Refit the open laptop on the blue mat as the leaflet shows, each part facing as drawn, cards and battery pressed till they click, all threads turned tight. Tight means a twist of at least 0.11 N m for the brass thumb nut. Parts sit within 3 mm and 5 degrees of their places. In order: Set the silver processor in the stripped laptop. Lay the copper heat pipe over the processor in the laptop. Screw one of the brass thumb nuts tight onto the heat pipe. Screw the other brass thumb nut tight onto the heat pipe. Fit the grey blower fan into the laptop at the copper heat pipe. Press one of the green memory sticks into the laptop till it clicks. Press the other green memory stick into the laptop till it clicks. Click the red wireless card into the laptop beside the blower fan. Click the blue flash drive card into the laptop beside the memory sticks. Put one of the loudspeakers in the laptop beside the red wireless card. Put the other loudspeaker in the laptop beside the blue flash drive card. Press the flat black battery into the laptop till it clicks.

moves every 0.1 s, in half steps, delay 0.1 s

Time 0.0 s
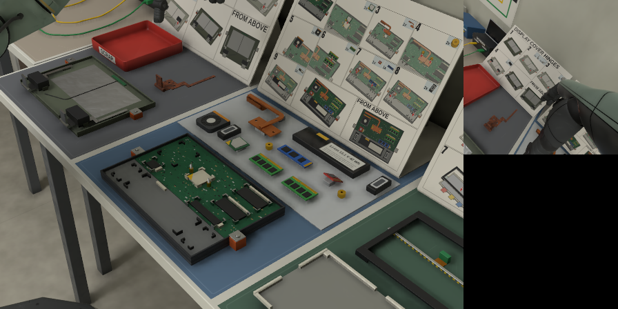C535 R472641578500600500567500574115t519487648i527625649m505626650r484626645e389623515

hold
B496500500
B485500500
B472500500
B461500500
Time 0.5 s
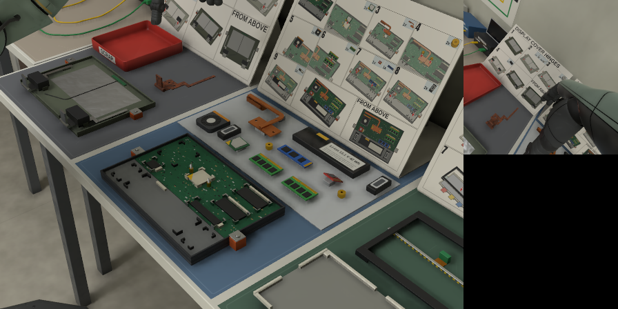C535 R470642576499600499567501574115t519487648i527625649m505626650r484626645e387623513

B453500500
B450500500
B452500500
B459500500
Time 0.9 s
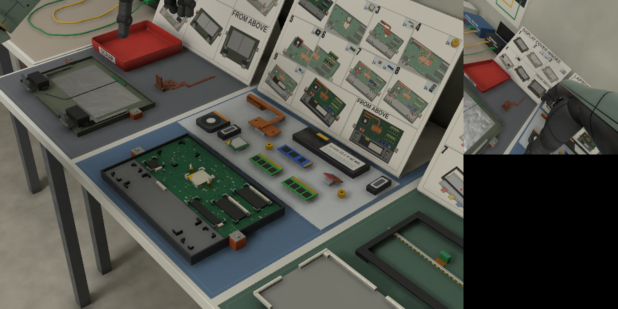C535 R455641559500600500567500574115t519487648i527625649m505626650r484626645e374623499

B469500500
B482500500
B494500498
B500500491
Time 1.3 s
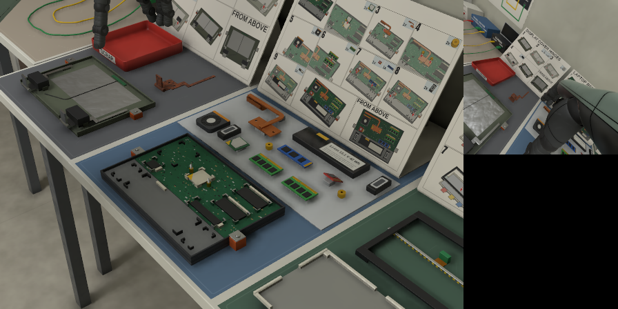C535 R447640550500600500567500574115t519487648i527625649m505626650r484626645e364623489

B501500481
B500500470
B500500461
R499498496 B500500453
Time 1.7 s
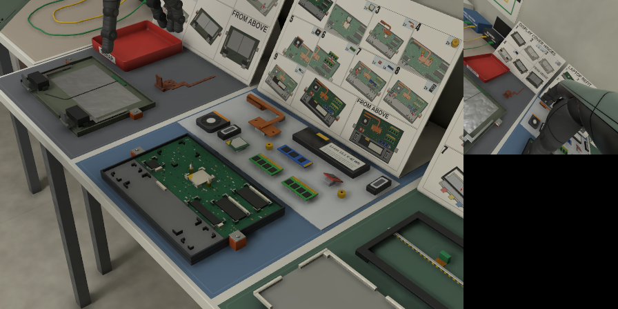C535 R453641544500600500572500569115t519487648i527625649m505626650r484626645e365623488

R502500498 B500500447
B500500442
B500500439
B500500437
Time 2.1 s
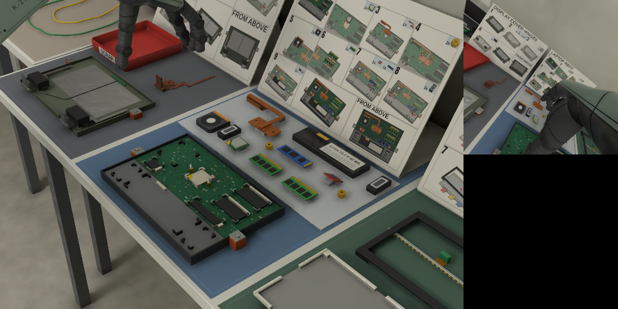C535 R464641525500600500583500556115t519487648i527625649m505626650r484626645e368623484

B500500438
B500500441
R500500500 B500500445
B500500452
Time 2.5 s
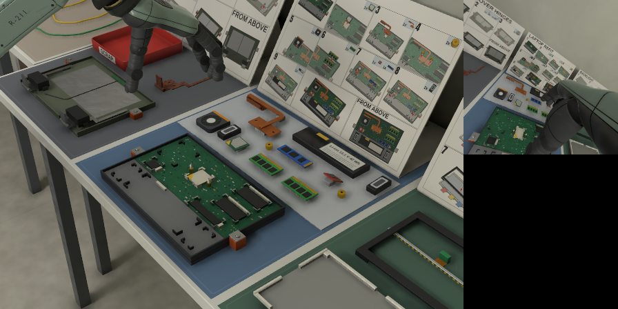C535 R471641502500600500592500540115t519487648i527625649m505626650r484626645e370623480

B500500459
R498500500 B500500468
B500500478
R501500502 B500500488
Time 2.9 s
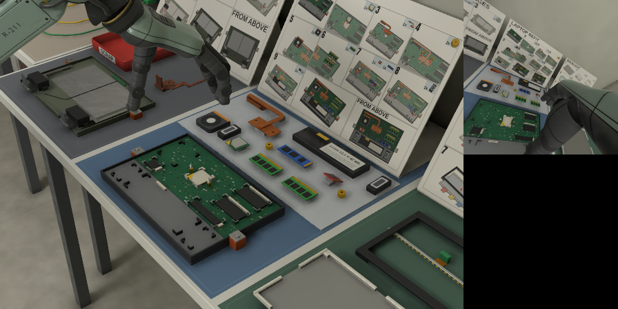C535 R474641487500600500596500529115t519487648i527625649m505626650r484626645e371623477

R501500504
hold
hold
hold
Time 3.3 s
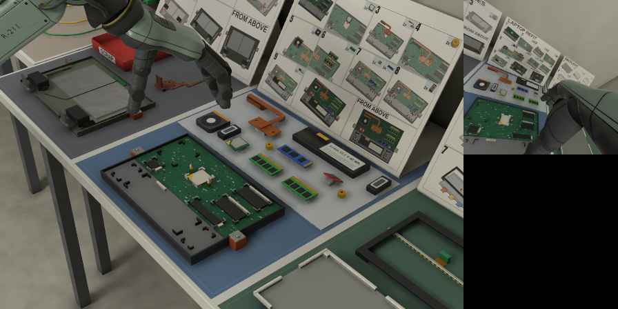C535 R474641486500600500596500527115t519487648i527625649m505626650r484626645e371623477

B500500500
R500498500
Re508512500
Re512522499
Re516528499
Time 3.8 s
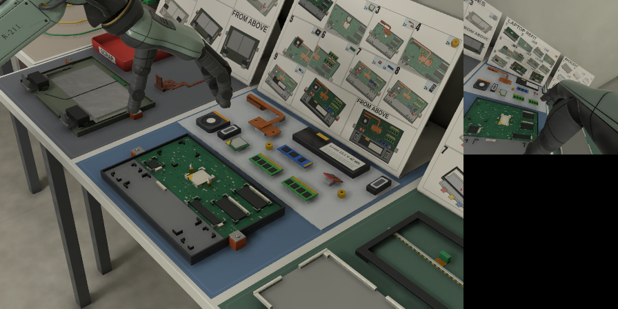C535 R474641486500600500596500527115t519487648i527625649m505626650r484626645e371624477

Re518528499
Re522532498
Re527534499
Re529536498
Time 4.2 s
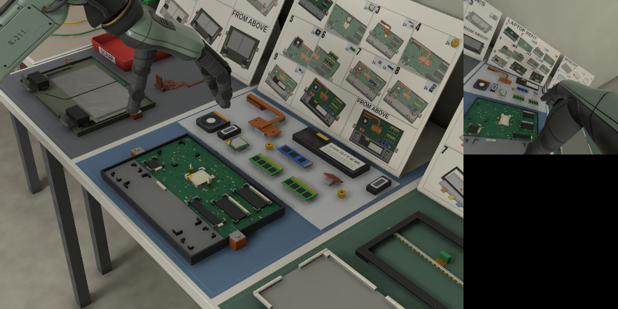C535 R474641486500600500596500527115t519487648i527625649m505626650r484626645e375631476

Re530536498
Re532536497
Re533536499
Re535534498
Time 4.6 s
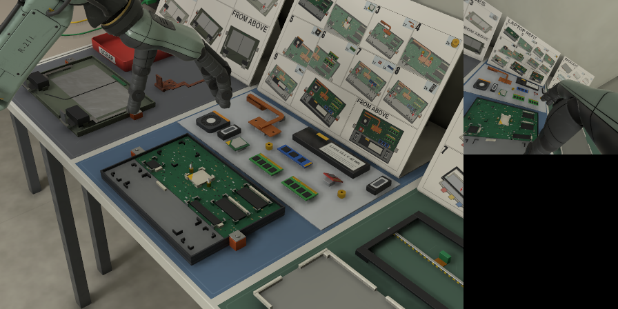C535 R474641486500600500596500527115t519487648i527625649m505626650r484626645e381639476

R500500500e533532499
Re530528498
R500500500e527522499
R500502500e520518498
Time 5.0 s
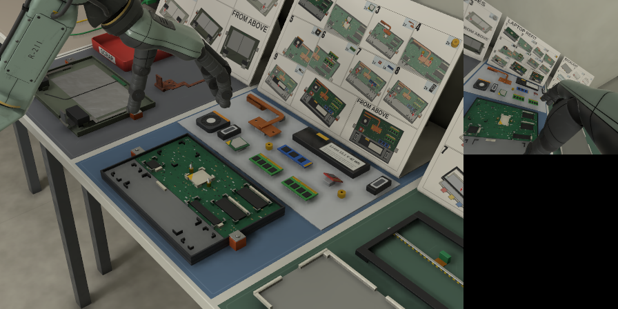C535 R474641486500600500596500527115t519487648i527625649m505626650r484626645e388646476

Re516514499
hold
hold
hold
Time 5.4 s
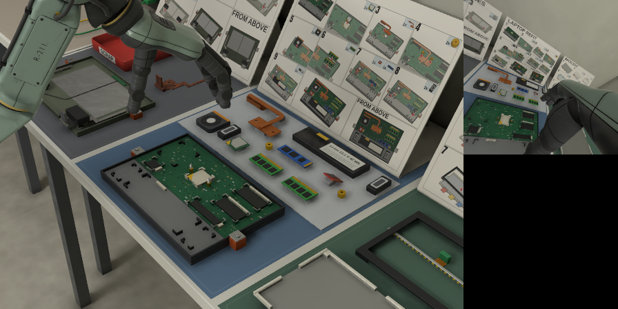C535 R474641486500600500596500527115t519487648i527625649m505626650r484626645e391649476

hold
E501500
E517500
E544500
E574500
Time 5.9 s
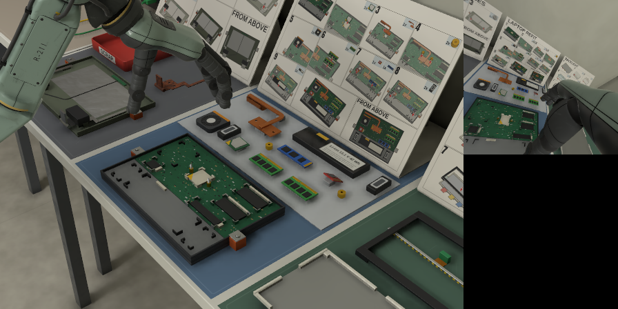C535 R474641486500600500596500527115t519487648i527625649m505626650r484626645e391649476

E590500
E585500
E559500
hold
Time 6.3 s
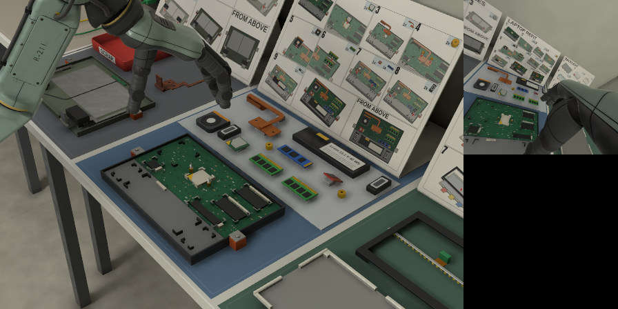C535 R474641486500600500596500527115t519487648i527625649m505626650r484626645e391649476

hold
hold
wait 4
Ri499500500m500496500
Ri497500500m500472496r500482501
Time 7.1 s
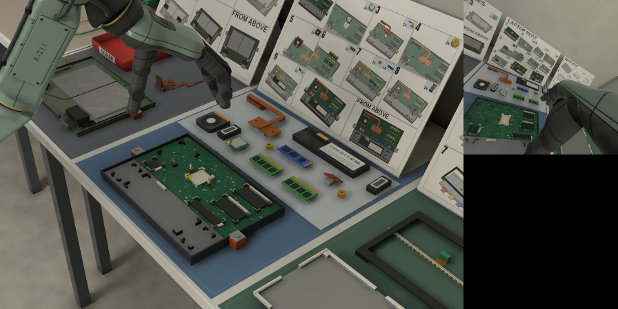C535 R474641486500600500596500527115t519487648i527625649m505626650r484626645e391649476

Ri494500500m501440475r500449490
Ri494500499m502440453r502428457
Rm502463451r503446438
Rm502487471r502478449
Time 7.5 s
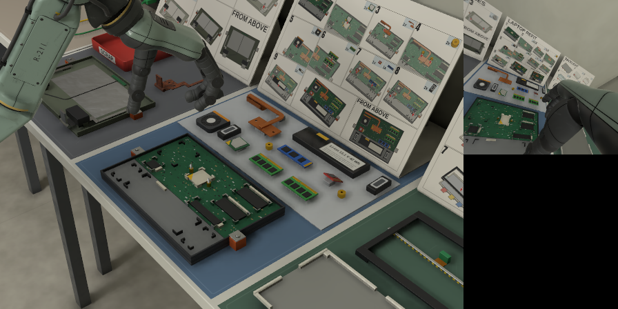C535 R474641486500600500596500527088t519487647i522623649m506566623r484570631e391649476

Rm501496490
Rm500498493
Rt500501500i499500500m500499495
R508498514500498500500t500504501i499497500
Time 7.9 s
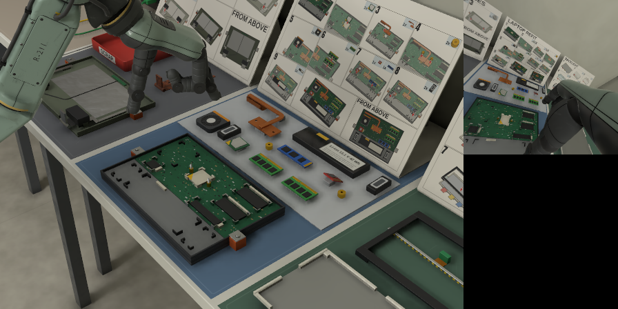C535 R474641486500600500596500527080t520487647i520620650m508553593r486548580e391649476

R516494532500496500500t500507501i500494500
R522492545500494500500t500509501i500491500
R527494552500492500500t500511500i500491499
R530496557500492500500t500511500i500490500
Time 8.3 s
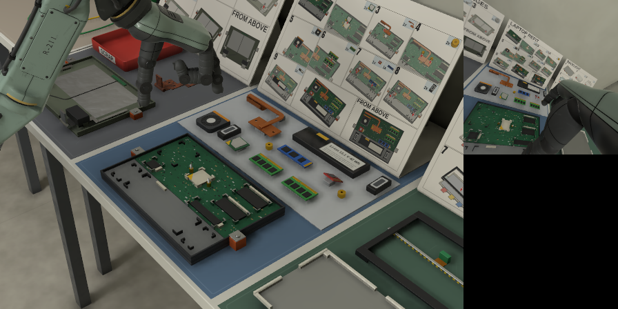C535 R477640492500600500595500530069t520495649i520613650m508552590r486548580e395648477

R532498559500492500500t500510500i500490497
R531500563500492498500t500509499i500490491
R533500563502492498500t500510494i501490486
R533500563502490498500t501511486i502492484
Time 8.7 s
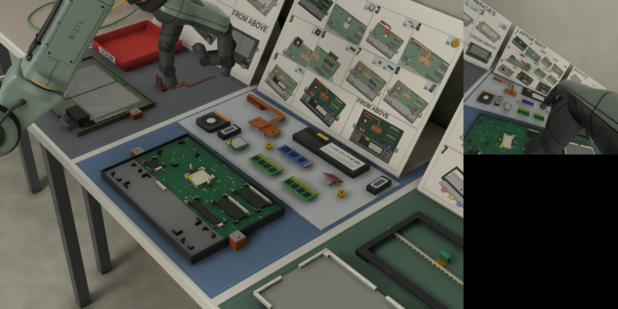C535 R484640505499600499593501536048t520508649i520598646m508552590r486548580e401646482

R533502563500490498500t502511482i501497492
R531508561500492498500t501508486i501497495
R528514558502492500500i501496498
R525530550502490498500t499500501i500499500
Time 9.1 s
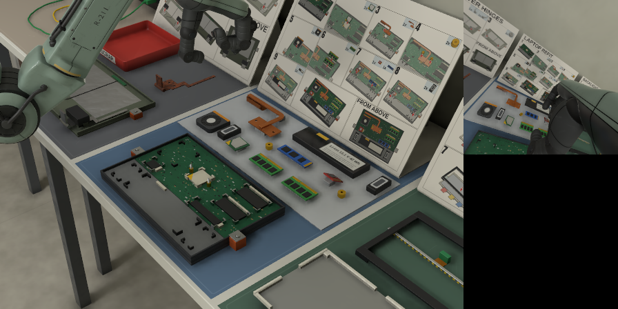C535 R492641521499600499590501543028t522523629i522589631m508552590r486548580e408642488

R521548541500490498500t501505499i501495498m500500498r500501498
R514560531500492498500t501500500i500499500m500500499r501500500
R512566523502492498500t500499500i500499500
R509570516502490498500t500500499m500500501r500500501
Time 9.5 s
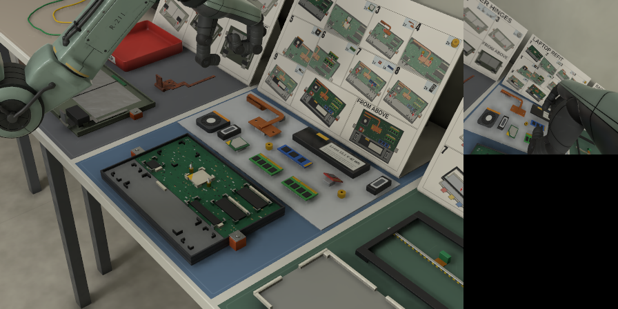C535 R496650529499600499587501549024t522526629i523585630m508552589r486549579e406643490

R506570511502492498500t500501499
R504572509500494498500
R503572507500494498500
R501570504
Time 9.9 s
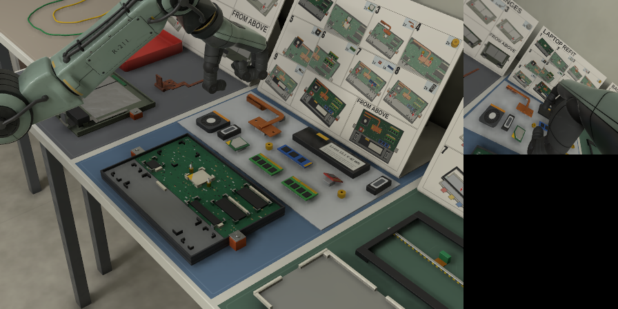C535 R498665532500600500584500554024t522526628i522586630m508552590r486548580e402645488

R500568502
R500562500
R500556500
R500548500
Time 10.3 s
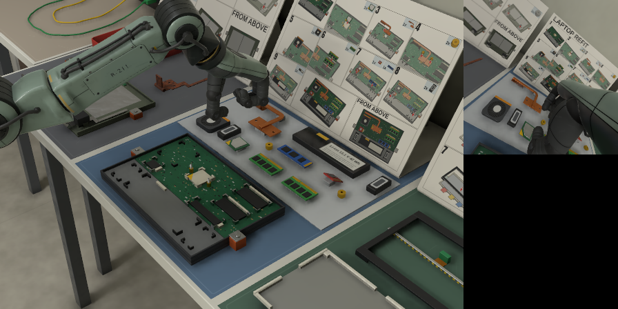C535 R498680533500600500583500555024t522526628i522586630m508552590r486548580e397646487

R500540500
R500524500500500500500
hold
hold
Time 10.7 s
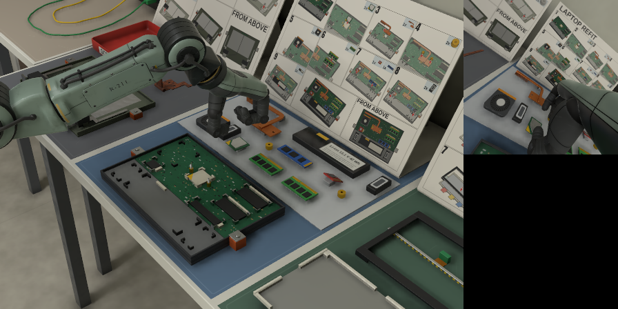C535 R498688533500600500583500555024t522526628i522586630m508552590r486548580e396647486

hold
hold
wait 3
R499512496
R498524491
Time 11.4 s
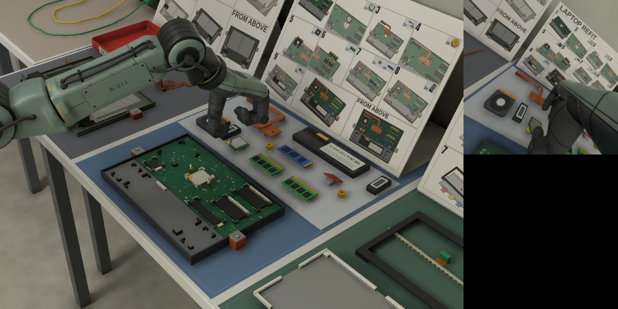C535 R498688533500600500583500555024t522526628i522586630m508552590r486548580e395647486

R498528489
R500524492
R499520496500502500500
R500514498
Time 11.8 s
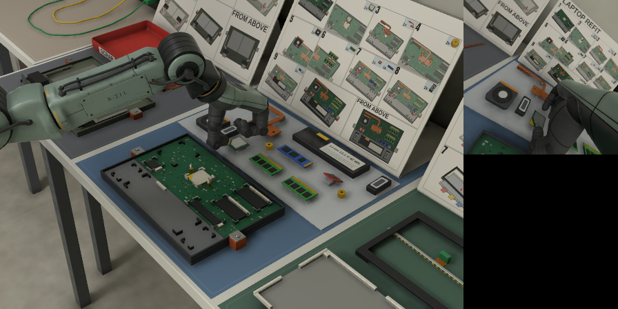C535 R498694531500600500583500555024t522526628i522586630m508552590r486548580e394648486

R500510500
R500508500
hold
hold
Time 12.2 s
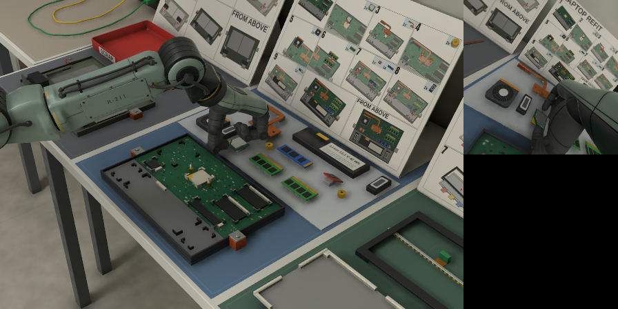C535 R498696531500600500584501555024t522526628i522586630m508552590r486548580e394648486

Rt500501501
Rt500503500i500496500
Rt500505500i500495500
Rt500505500i500495500
Rt500504500i500495500
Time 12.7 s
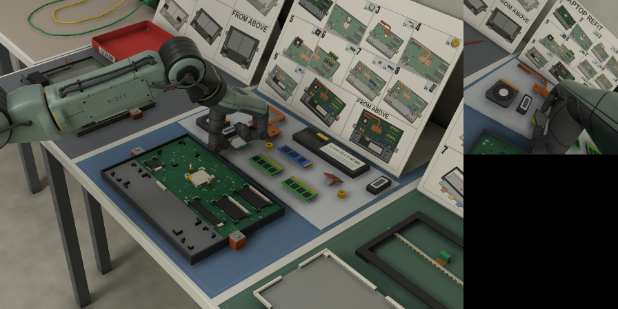C535 R498696531499600500584501555018t522530629i523582631m508552590r486548580e394648486

Ri501495500
Rt500502500i501495500
Rt500499499i500498499r500500499
Rt501502499i501497498m500500497r500500497
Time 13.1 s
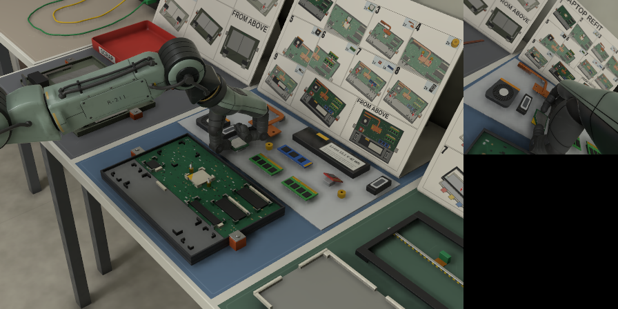C535 R498696531500600500584500555016t522531629i523579631m508552590r486548580e394648485

Rt501504498i501495497m500500496r500500496
hold
Rt501506498i501493498m500500496r500500497
Rt500505498m500500496r500500497
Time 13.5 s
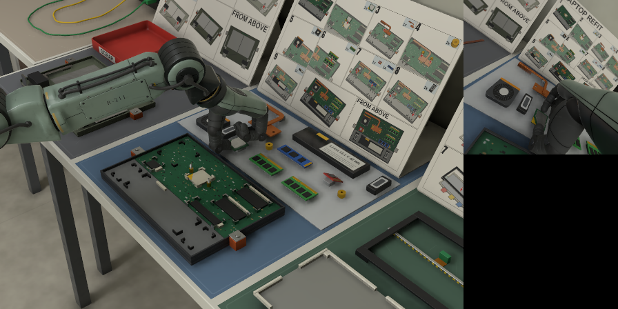C535 R498696531500600500584500555016t523531629i523580631m508552586r486549576e394648485

Rm500500496r500500497
Rm500500496r500501497
Rm500500496r500501497
R500490500
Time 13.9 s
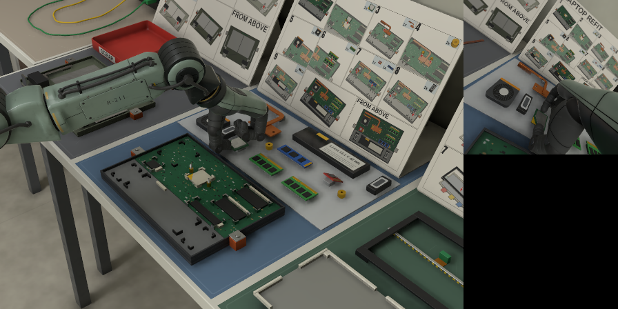C535 R498696531500600500584500555016t522531629i524579631m508552580r486549572e394648485

R498470498m500501497r500501497
R490458480500498500500
R472458454500496500500
R458470431500494500500m500501499r500501498
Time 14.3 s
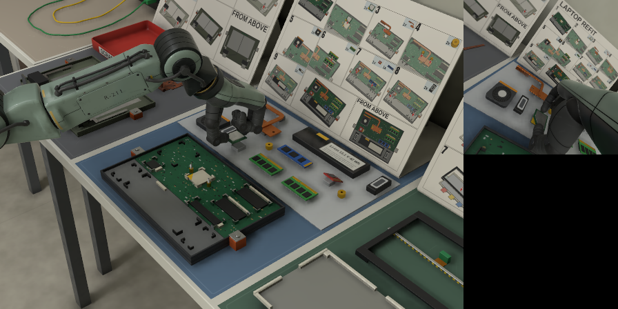C535 R496690528500600500583500555016t523531629i524579631m508553577r486550569e393648485

R450486419500494500500
R449500417500492500500
R450508419500492502500
R459516435
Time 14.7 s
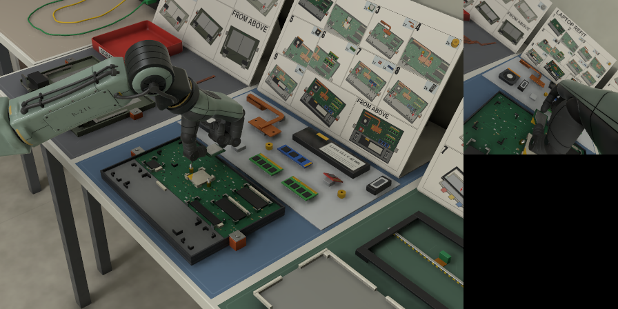C535 R484687508501600501580499560016t523531629i524579631m508554576r486551567e380651478

R475528459498498502500
R488528479
R498516491
R500504498
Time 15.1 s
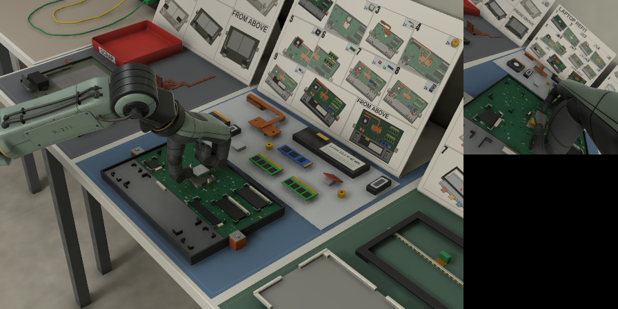C535 R481692503500600500579500561016t523531629i524579631m508554576r486551567e375652477

hold
hold
hold
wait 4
R500502500504500503500
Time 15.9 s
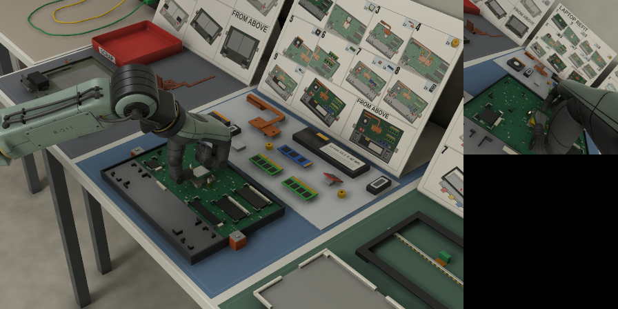C535 R481692503500600500579500561016t523531629i524579631m508554576r486551567e375652477

R502504500507500505500
R502508498505500505500
R502510498
R500508500
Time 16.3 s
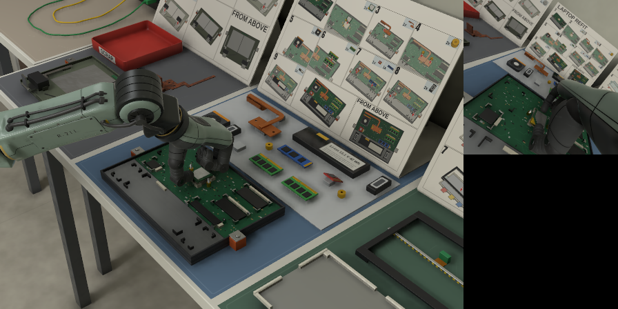C535 R481694502497600503579501561016t523531629i524579631m508554576r486551567e377651477

R500506502t500504498i500494497
Rt500501499i500498499
Rt500499500i500501500
hold
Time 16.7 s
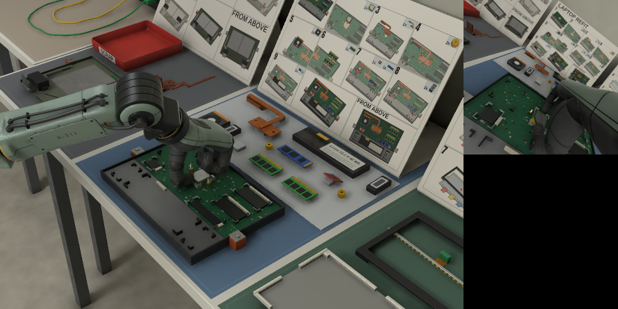C535 R481695503497600503579501561017t523531629i523580631m508554576r486551567e377651477

Rt500498500i500501500
Ri500502500
Rt500497500i500504500m500500501r500499501
Rt500495500i499507500m500499506r500498506
Rt500496500m500498509
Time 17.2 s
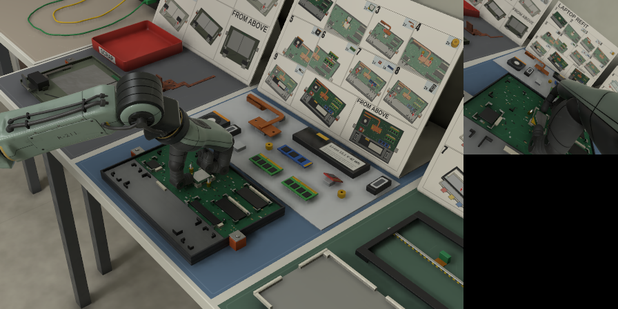C535 R481695503497600503579501561020t522529629i523582631m508554576r486551567e377651477

Rt500498500i499503499m500498509r500499507
Ri500500499m500500507r500499507
hold
Rr500500503
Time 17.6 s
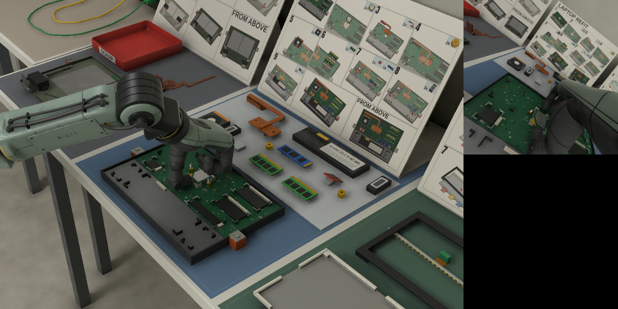C535 R481695503497600503579501561026t522525629i522587630m508552587r486549576e377651477

Rm500500501r500500502
Rr500500501
R500498500m500500501
R500494500
R502486502
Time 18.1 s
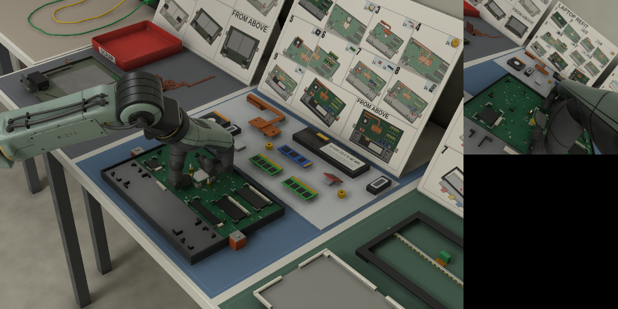C535 R481694503497600503579501561026t522525629i522587630m508553589r486548580e377651477

R508474512
R512466523
R515462529500500498500
R515464527
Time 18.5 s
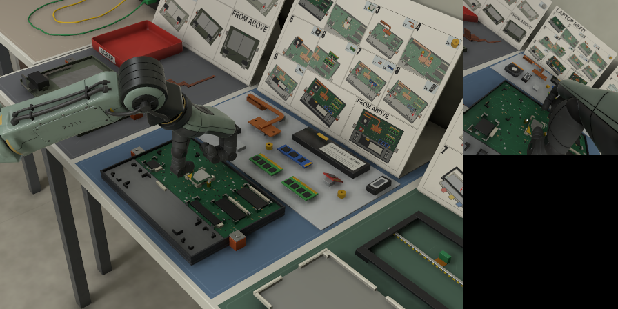C535 R483688506497600503579500561026t522525629i522587630m508553590r486548580e379651477

R509478518
hold
R500500500
hold
hold
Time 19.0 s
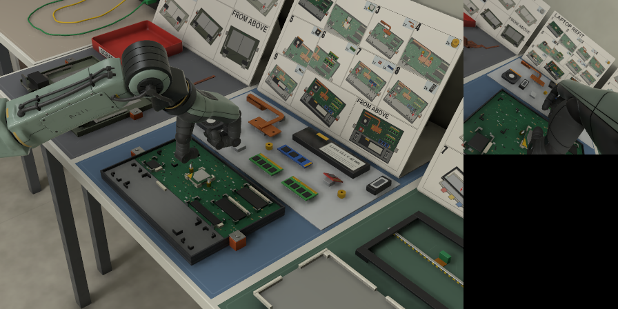C535 R484684509498600503579500561026t522525629i522587630m508553590r486548580e382651478

Rt500498504i500504507m500500505
Rt500489515i501516517m499502524
Rt500476519i502529518m498526549
Rt499468513i505531509m500564551
Rt498475503i507516502m501561531
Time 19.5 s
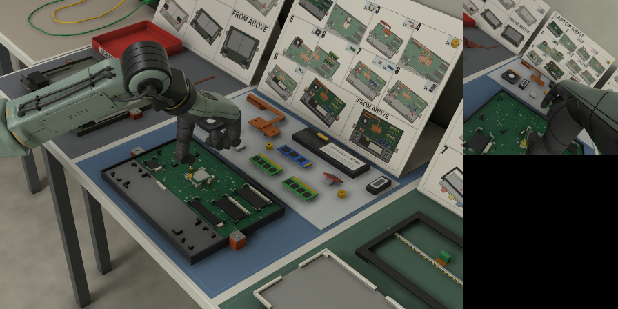C535 R484684509498600503579500561050t522513644i523606648m507557619r486548580e382651478

Rt497487499i506505500m502536509
Rt498495499i504502500m501519500
hold
hold
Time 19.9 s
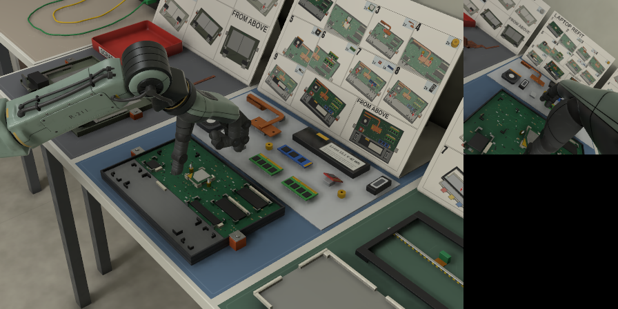C535 R484684509498600503579500561115t519487648i530624650m508619650r486548580e382651478

R506498509t500501500i500499500m500498499
R510494520t500505501i500496500m500493500
R514494525t500508501i500494500m500490500
R514496523500500498500t500510501i500494499m500489501
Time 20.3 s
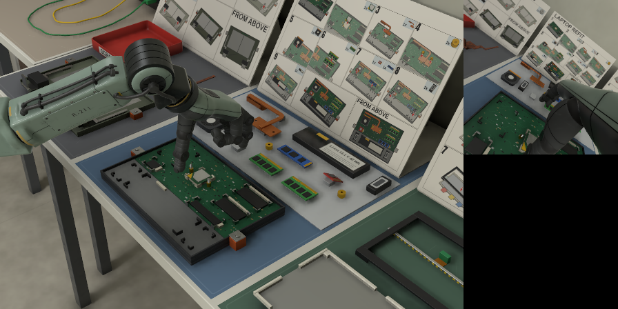C535 R485684511498600503579500561112t519489648i531618651m508622649r486548580e383650479

R515496527t500510500i500495498m500489500
R516496532t500510500i500494499m500489500
R518498534500500498500t500510500i500492500m500490500
R520500536t500510500i500490500m500490500
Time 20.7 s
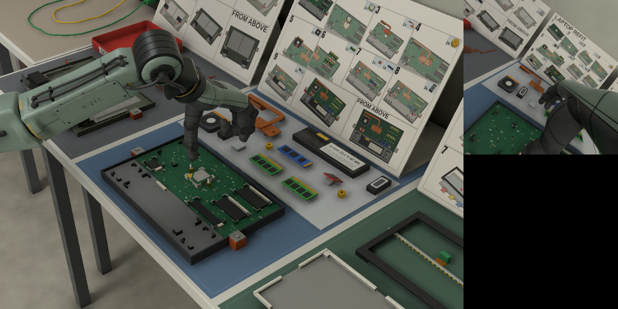C535 R489683517499600503579499561088t520502649i531611650m508608650r486548580e387650480

R520500536t500511500i500490500m500489500
R520498536500500498500t500510500i500490500m500489500
R520498536t500510500i500490500m500489500
R520498536503500496500t500509500i500489500m500489500
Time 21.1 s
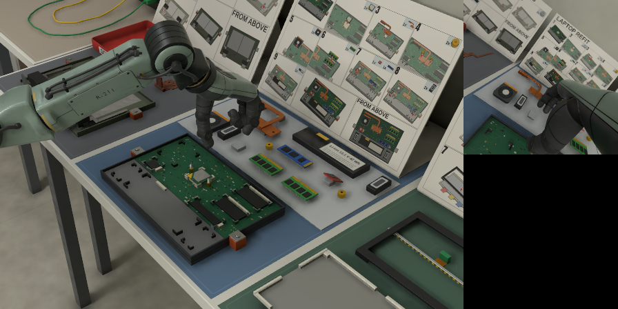C535 R493683525499600503579499561061t520515649i531598650m508594650r486548580e392649483

R520500536t500509500i500489500m500489500
R520500536500498498500t500509500i500489500m500493500
R522498537t500510500m500495500
R519500538500500498500t500509500i500494500m500496500
